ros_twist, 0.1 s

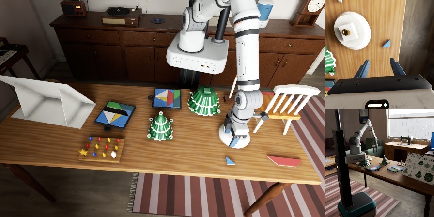R 570 291 141, 0 0 -100, 95 33 0, 60. Base. Camera 1098 144 774, -68 -20 -71, -30 95 2

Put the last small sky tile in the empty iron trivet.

twist: {linear: {x: 0.000, y: -0.006, z: 0.002}, angular: {x: 0.00, y: 0.00, z: 0.00}}
gripper: {position: 0.060}
cmd_vel: {linear: {x: 0.012, y: 0.001}, angular: {z: 0.10}}
